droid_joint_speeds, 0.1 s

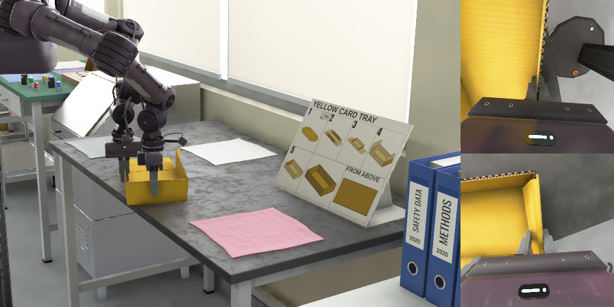R joints 71 35 -111 94 -58 -17 -35, 408 -150 843, 0 1 -100, 3 -100 -1, 22. L joints 68 13 -116 94 -60 -24 82, 323 18 825, 0 0 -100, -100 -3 0, 2. Torso joints 858. Base. Camera 341 -2146 1523, 14 95 -28, 99 -14 0

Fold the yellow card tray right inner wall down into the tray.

[-0.03, -0.06, 0.01, -0.07, 0.00, 0.04, 0.00, 0.67, -0.01, -0.01, 0.00, -0.01, 0.00, 0.00, 0.00, 1.00, 0.002, 0.000, 0.000, 0.00]
